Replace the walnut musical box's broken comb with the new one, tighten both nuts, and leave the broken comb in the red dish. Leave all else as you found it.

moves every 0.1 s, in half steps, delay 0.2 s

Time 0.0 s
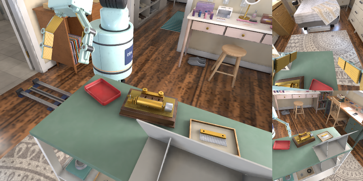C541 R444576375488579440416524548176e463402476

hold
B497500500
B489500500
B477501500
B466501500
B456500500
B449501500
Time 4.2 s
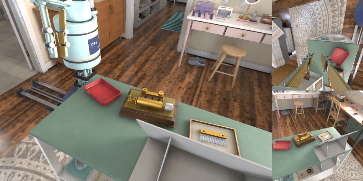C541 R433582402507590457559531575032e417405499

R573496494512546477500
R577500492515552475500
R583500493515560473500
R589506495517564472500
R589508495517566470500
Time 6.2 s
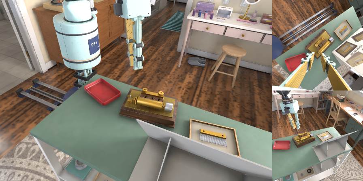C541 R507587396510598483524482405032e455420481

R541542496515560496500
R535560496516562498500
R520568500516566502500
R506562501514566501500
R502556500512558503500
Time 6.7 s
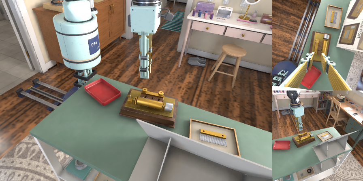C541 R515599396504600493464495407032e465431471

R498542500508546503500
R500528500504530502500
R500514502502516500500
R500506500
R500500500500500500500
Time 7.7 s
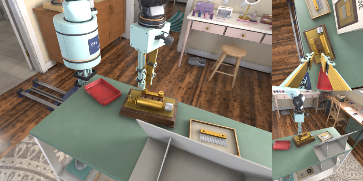C541 R516609396500600500432500427032e470439464

R502536504
R502528504
R502524502
R500518500
R498510500
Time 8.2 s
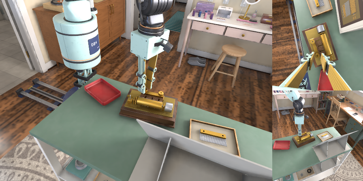C541 R516617397500600500432500427032e473443461

hold
hold
R500500500500500500481
hold
hold
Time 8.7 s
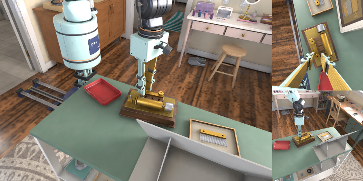C541 R516618397500600500432500427032e473444460

hold
hold
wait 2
R500500500500500500490
hold
hold
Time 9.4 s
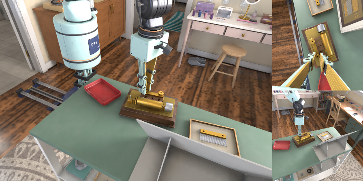C541 R516618397500600500432500427020e473444460

hold
hold
R500500498500466500500
R500500498500434500500
R498500500500420500500
R498500500498420500500
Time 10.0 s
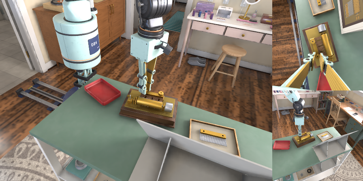C541 R516618397500600500446500416019e473444460

R498500500500420500500
R498500500500420500500
R498500500500420502500
R498500500500420500500
R498500500500420500500
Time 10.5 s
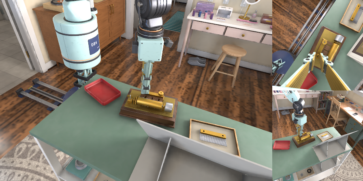C541 R516618397500600500526500403019e473444460

R498500500500420500500
R498500500498422502500
R498500500498422502500
R498500500500420502500
R498500500500420500500
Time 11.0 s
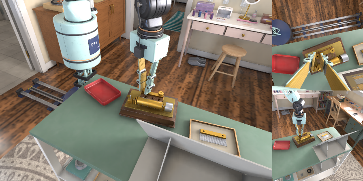C541 R516618397500600500580500441019e473443460

R498500500500420500500
R498500500500420502500
R498500500500420502500
R498500500498420500500
R498500498498420500500
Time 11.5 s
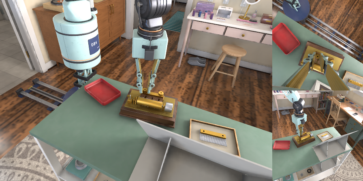C541 R516618397500600500599500512019e473444460

R498500498500420502500
R498500498500420502500
R498500500500422500500
R498500500498422500500
R498500498498420500500
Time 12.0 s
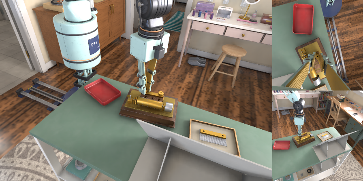C541 R516618397500600500563500577019e473444460

R498500498500420502500
R498500498500420502500
R498500500498420500500
R498500500498420500500
R498500500500420500500
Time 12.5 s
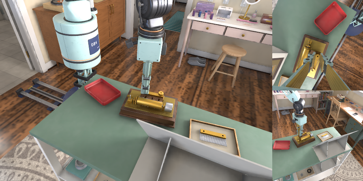C541 R516618397500600501493499600019e473444460

R498500498500420502500
R498500498500422502500
R500500500498422502500
R498500500498420500500
R498500500500420500500
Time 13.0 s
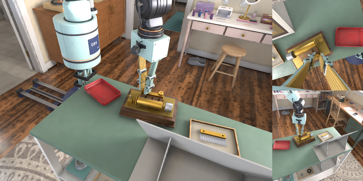C541 R516618397500600500427500568019e473444460

R498500500500420500500
R498500500500420500500
R498500500500422500500
R498500500500428500510
R498500500500446500500
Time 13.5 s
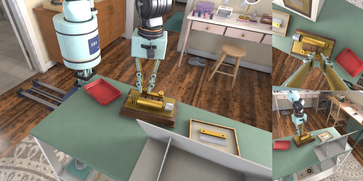C541 R516618397500600500400500498019e473443460

R498500500500470500500
R500500500500494500500
R502500500500518500500
R502500500500548500500
R500500500500570500500
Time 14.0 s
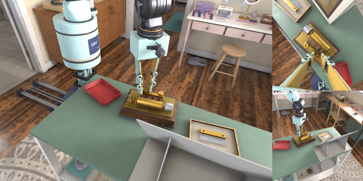C541 R516618397500600500405500468030e473443460

R500500500500580500500
R500500500500582500500
R500500500500580502500
R500500500500580502500
R500500500500580500500
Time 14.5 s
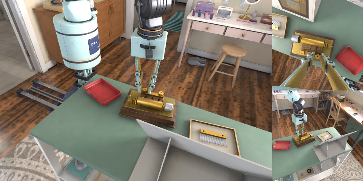C541 R516618397500600500406500534030e473443460

R500500500500580500500
R500500500500580500500
R500500500500580500500
R498500500500580500500
R500500500500580500500
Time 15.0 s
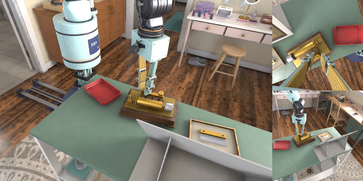C541 R516618397500600500456500590030e473444460

R500500500500580500500
R500500500500580500500
R500500500500580500500
R500500500500580500500
R500500500500580500500
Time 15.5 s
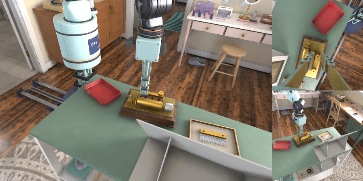C541 R516618397500600500531500595030e473443460

R500500500500580500500
R500500500500580500500
R500500500500580500500
R500500500500580500500
R500500498500578500500
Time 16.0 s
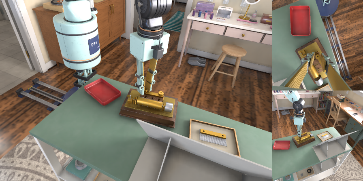C541 R516618397500600500588500548030e473443460

R500500500500578500500
R500500500500580500500
R500500500500580500500
R500500500500580500500
R500500500500580500500
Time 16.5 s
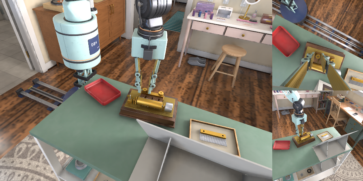C541 R516618397500600500597500474030e473443460

R500500500500580500500
R500500500500580500500
R500500500500580500500
R500500500500580500500
R500500500500580500500
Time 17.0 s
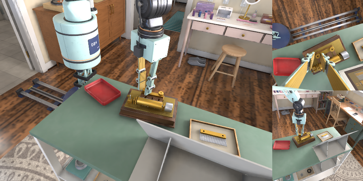C541 R516618397500600500552500414030e473444460

R500500500500580500500
R500500500500580500500
R500500500500580500500
R500500500500580500500
R500500500500580500500
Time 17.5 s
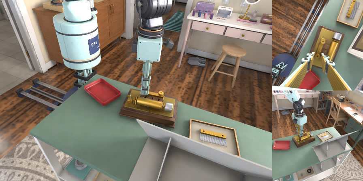C541 R516618397500600500478500402030e473444460

R500500500500562500488
hold
hold
hold
hold
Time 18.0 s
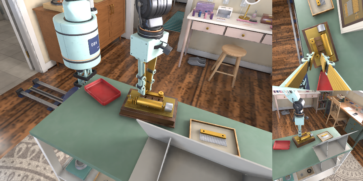C541 R516618397500600500433500426025e473444460

hold
R500500498498500500495
hold
hold
R498500500500464500500
R498500500500430500500
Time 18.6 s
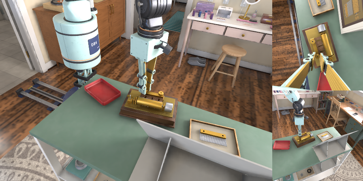C541 R516618397500600500433500425020e473443460

R498500500500418502500
R498500498500416502500
R498500500500416502500
R498500500500416500500
R498500500500416500500
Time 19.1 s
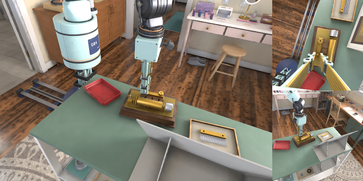C541 R516618397500600500500500400020e473444460

R498500500500416500500
R498500500500418502500
R498500500500418502500
R498500500500418500500
R498500500500418500500
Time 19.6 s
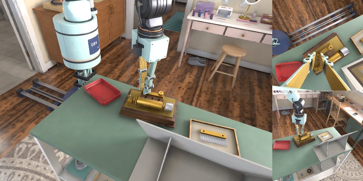C541 R516618397500600500564500423020e473444460

R498500500500418500500
R498500500498416502500
R498500500498416500500
R498500500500418500500
R498500498502418500500
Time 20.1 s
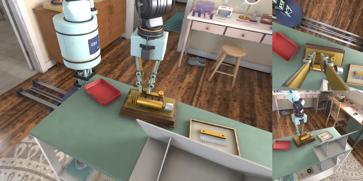C541 R516618397500600499600500498020e473443460

R498500500500418502500
R498500500498416502500
R498500500498416500500
R498500500500418500500
R498500500500418500500
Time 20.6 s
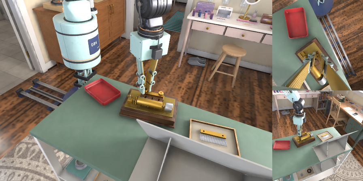C541 R516618397500600500572500569020e473443460

R498500500500418502500
R498500500500418502500
R498500500500416502500
R498500500500416500500
R498500500500420500500
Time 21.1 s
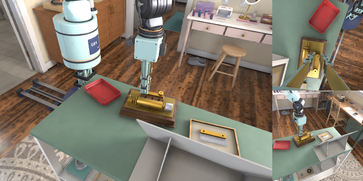C541 R516618397500600500510500599020e473444460

R498500500498420500500
R498500500498420500500
R498500500500418502500
R498500498500418502500
R498500500500418502500
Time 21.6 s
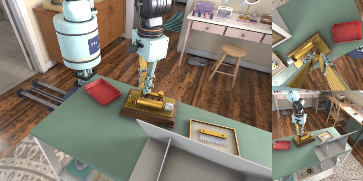C541 R516618397501600500438501579020e473443460

R498500500500418500500
R498500500500418500500
R498500500500418500500
R498500500500416500500
R498500500500428500510
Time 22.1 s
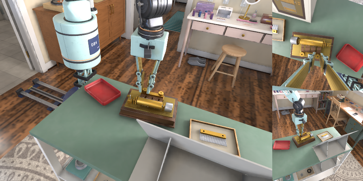C541 R516618397500600500401500513020e473443460

R498500500500450500509
R498500500500474500500
R500500500500496500500
R500500500500524500500
R500500500500554500500
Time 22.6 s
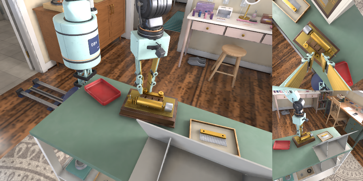C541 R516618397500600500406500465029e473443460

R500500500500574500500
R500500500500580500500
R500500500500580500500
R500500500500580500500
R500500500500580500500
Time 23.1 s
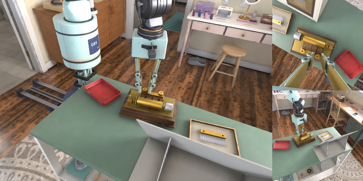C541 R516618397500600500402500522029e473443460

R500500498500580500500
R500500498500580500500
R500500500500580500500
R500500502500580500500
R500498500500580500500
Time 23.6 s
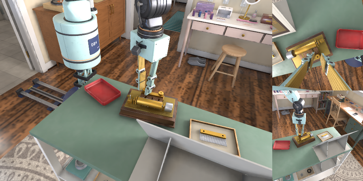C541 R516618397500600500445500584029e473443460

R500500500500580500500
R500500500500580500500
R502500500500580500500
R502500500500580500500
R500500500500580500500
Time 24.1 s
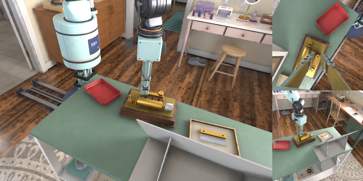C541 R516618397500600500518500598029e473443460

R500500500500580500500
R500500500500580500500
R500500500502580500500
R500500500502580500500
R500500500500580500500
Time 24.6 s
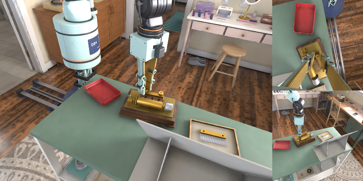C541 R516618397500600500581500558029e473443460

R500500500500580500500
R500500500500580500500
R500500500500580500500
R500500500500580500500
R498500500500580500500
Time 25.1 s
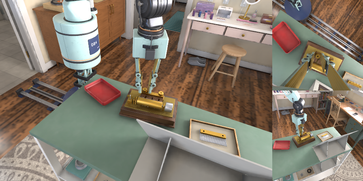C541 R516618397500600500599500486029e473443460

R500500500500580500500
R500500500500580500500
R500500500500578500500
R500500500500578500500
R500500500500580500500
